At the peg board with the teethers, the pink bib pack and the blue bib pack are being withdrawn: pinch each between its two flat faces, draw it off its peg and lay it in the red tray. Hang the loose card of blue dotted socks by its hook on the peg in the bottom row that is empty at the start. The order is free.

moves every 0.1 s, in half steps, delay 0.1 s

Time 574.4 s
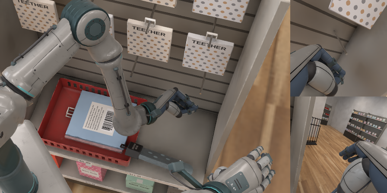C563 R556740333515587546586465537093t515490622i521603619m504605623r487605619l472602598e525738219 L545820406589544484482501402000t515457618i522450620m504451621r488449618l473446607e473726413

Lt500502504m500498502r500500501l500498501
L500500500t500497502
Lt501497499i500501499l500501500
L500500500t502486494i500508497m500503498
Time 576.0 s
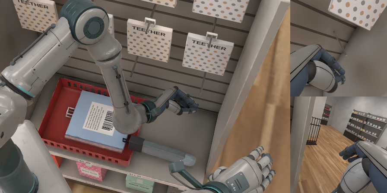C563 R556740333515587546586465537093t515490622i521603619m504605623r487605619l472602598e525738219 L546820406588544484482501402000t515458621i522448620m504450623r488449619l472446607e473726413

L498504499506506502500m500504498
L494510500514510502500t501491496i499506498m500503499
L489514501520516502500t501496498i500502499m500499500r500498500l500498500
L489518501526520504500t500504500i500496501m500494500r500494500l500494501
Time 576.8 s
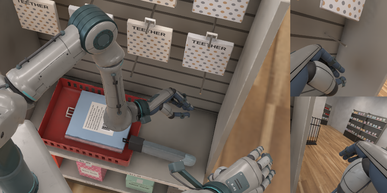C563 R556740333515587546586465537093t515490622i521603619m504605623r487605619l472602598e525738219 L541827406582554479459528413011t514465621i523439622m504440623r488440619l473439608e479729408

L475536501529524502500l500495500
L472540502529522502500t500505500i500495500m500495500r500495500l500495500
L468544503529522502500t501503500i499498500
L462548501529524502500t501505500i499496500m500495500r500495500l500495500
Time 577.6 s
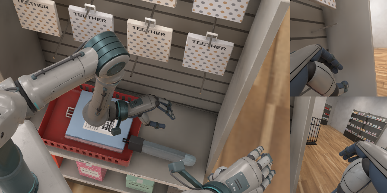C563 R556740333515587546586465537093t515490622i521603619m504605623r487605619l472602598e525738219 L525848407572566478433557452031t515475622i521430623m504429623r488429619l473427608e484750403

L453560505527526500500i500496500
L455558503527526500500t500505500i500494500m500495500r500495500l500495499
L457556504527524500500t500504500i500496500
L459552504525524499500t500505500i500495500m500495500r500495500l500496499
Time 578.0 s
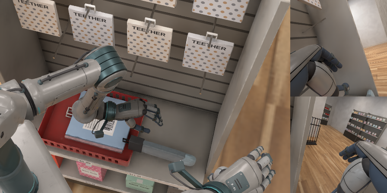C563 R556740333515587546586465537093t515490622i521603619m504605623r487605619l472602598e525738219 L516860407568570479427564475040t515479622i521425623m504425623r488425619l473423607e483761403

L461548505525526499500m500497500
L463544506527526502500t500505500i500496500m500496500r500496500l499496499
L467538505525526501500t500503500
L472536504525528501500t500503500i500497500m500497500r500497500l500497499
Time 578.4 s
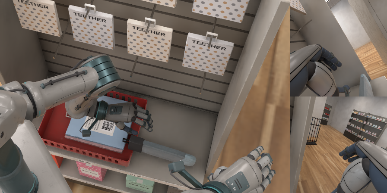C563 R556740333515587546586465537093t515490622i521603619m504605623r487605619l472602598e525738219 L507871409564574480425566506050t515485622i521420623m504420623r487420619l472418606e478774404

L474532503525528501500t500502500
L476528503525526501500t500503500i500498500m500498500r500497500l500498499
L478524504523526501500r500498500
L480522502523528501500l500501500
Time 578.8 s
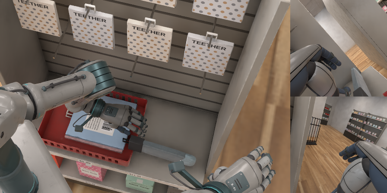C563 R556740333515587546586465537093t515490622i521603619m504605623r487605619l472602598e525738219 L501878409559578481429562533055t515487622i521418623m504418623r487417619l473416605e475778403

L484520504525528501500m500499500
L487518502525528501500
L487514502523528501500
L489514501523530501500
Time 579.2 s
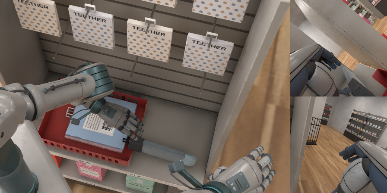C563 R556740333515587546586465537093t515490622i521603619m504605623r487605619l472602598e525738219 L498882410555582484438553558056t515488622i521417623m504417623r487416619l473417606e475780403

L489512501523530501500
L491510502523528501500
L493508502523528501500
L495506503523528501500
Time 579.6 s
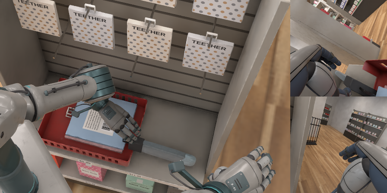C563 R556740333515587546586465537093t515490622i521603619m504605623r487605619l472602598e525738219 L496884410552584486451543576056t515488622i521417623m504417623r487416619l473417606e476780402

L498504501523530501500
L496504501521530500500
L496504501521528500500
L497502503523528501500
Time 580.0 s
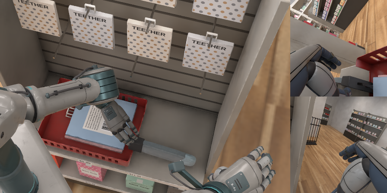C563 R556740333515587546586465537093t515490622i521603619m504605623r487605619l472602598e525738219 L495885411549586489470529591056t515488622i521417623m504417623r487416619l473417606e479778399

L498500501523530501500
L500500500521530500500
L500500500521530500500e519490470
L502498501521530500500
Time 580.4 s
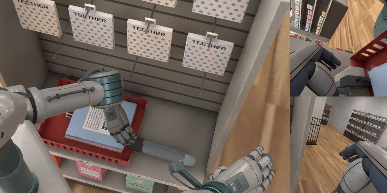C563 R556740333515587546586465537093t515490622i521603619m504605623r487605619l472602598e525738219 L494885411547588494494510599056t515488622i521417623m504417623r487416619l473417606e484775394

L502496501521530500500
L502496501521528500500e517470491
L502498501521528500500e515464500
L502498501519526499500e513468500
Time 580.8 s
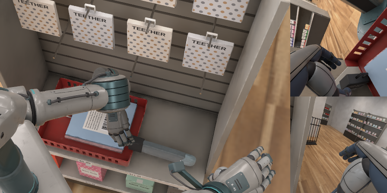C563 R556740333515587546586466537093t515490622i521603619m504605623r487605619l472602598e525738219 L495885411546589498516494599056t515488622i521417623m504417623r487416619l473417606e487769391

L500498500515522500500
L500498500511514499500e506486495
L500500500
hold
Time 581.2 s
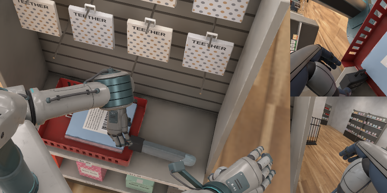C563 R556740333515587546586465537093t515490622i521603619m504605623r487605619l472602598e525738219 L495884411547588500527486595056t515488622i521417623m504417623r487416619l473417606e489766390

hold
hold
L509516498498500501500
L518532497495502503500
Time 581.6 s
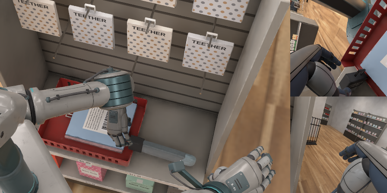C563 R556740333515587546586465537093t515490622i521603619m504605623r487605619l472602598e525738219 L496886411546589499527487595056t515488622i521417623m504417623r487416619l473417606e488767390

L523542494493502502500
L526546495491500502500t500494500i500504500m500506500r500506500l500516502
L526548495491500503500t500488500i500510500m500512500r500512500
L526546495491500502500i500510500m500512500r500512500
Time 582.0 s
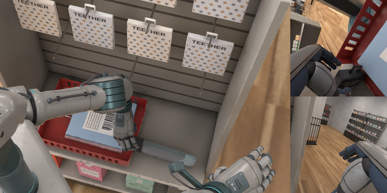C563 R556740333515587546586465537093t515490622i521603619m504605623r487605619l472602598e525738219 L501896410544589493528494596047t515483622i521421623m504422623r487421620l472428607e482778392

L523540494494500500500t500492500i500509500m500512500r500512500l500507500
L518532497496500501500t500496500i500514499m500512500r500512500l500505500
L511518499t500497500i500507500m500505500r500505500
L502506499t500490500i500506500m500505500r500506500
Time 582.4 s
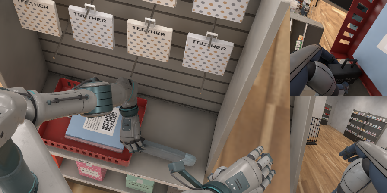C563 R556740333515587546586465537093t515490622i521603619m504605623r487605619l472602598e525738219 L505903409543589489528498596025t515476622i521435623m504436623r487436620l473436608e474788394

Lt500498500i500499500m500501500r500505500l500503500
Lt501490497i500506499m500505499
Lt503479492i500512497m500508497r500505499
Lt503471487i499516495m500509496r501506498
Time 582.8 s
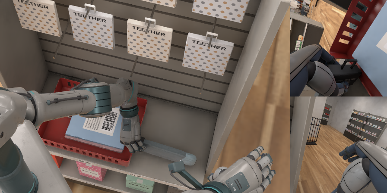C563 R556740333515587546586465537093t515490622i521603619m504605623r487605619l472602598e525738219 L505902409544589490528497596022t515474622i521437623m504437623r487438620l473439608e475788394

L500500500
Lt502470487i499517495m501511496l500503500
Lt501472488i500519495
hold
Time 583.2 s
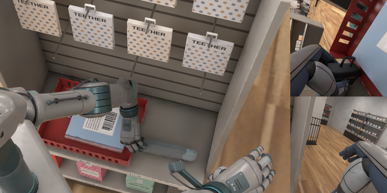C563 R556740333515587546586465537093t515490622i521603619m504605623r487605619l472602598e525738219 L505902409544589490528498596020t517472621i520436623m504438623r488439620l472441608e475788394

L500496500
L500478500
L502458501i499516495r500503499l500502500
L502444501498498501500
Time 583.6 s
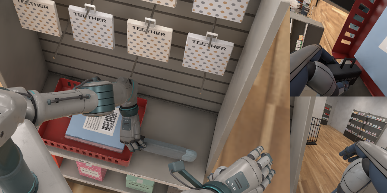C563 R556740333515587546586465537093t515490622i521603619m504605623r487605619l472602598e525738219 L505898409544589490528497596020t516473622i521438623m504439623r488440619l472441608e479783393

L499442502493492502500
L499456502487484502500t500470487l501501500
L498474501480478504500
L499484504477472506500
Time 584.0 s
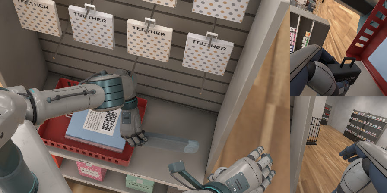C563 R556740333515587546586465537093t515490622i521603619m504605623r487605619l472602598e525738219 L505888409543589486517507598020t517473622i520437623m504439623r487440619l473442608e482776394

L499488504477470506500
L499488502478472504500t499471488i500517495
L498486499478472504500
L498486499478472504500
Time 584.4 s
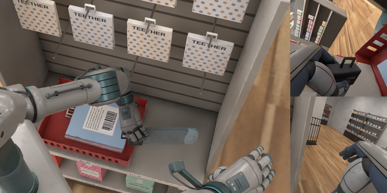C563 R556740333515587546586465537093t515490622i521603619m504605623r487605619l472602598e525738219 L504885410543588481495524597020t516473622i520437623m504439623r487440619l473442608e479777399

L500486500478472504500
L502486501477472506500
L502484501475472505500
L502484499476472503500
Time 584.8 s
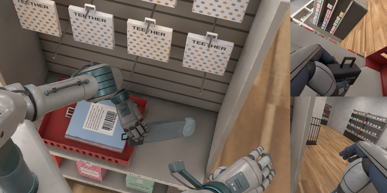C563 R556740333515587546586465537093t515490622i521603619m504605623r487605619l472602598e525738219 L505882410545586475474539588020t516473622i520437623m504439623r487440619l473442608e477778402

L503484497478472504500t498470488
L504482499477474506500
L507482498475474505500
L507482496476472503500
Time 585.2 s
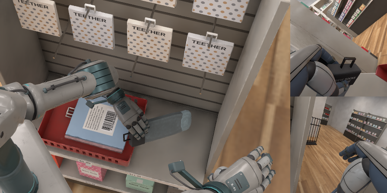C563 R556740333515587546586465537093t515490622i521603619m504605623r487605619l472602598e525738219 L506878409547583469456553573020t516473622i520437623m504439623r487440619l473442608e475777404

L507480496478472504500
L507478496477474506500
L510478495475474505500t497471488
L510478495477474506500
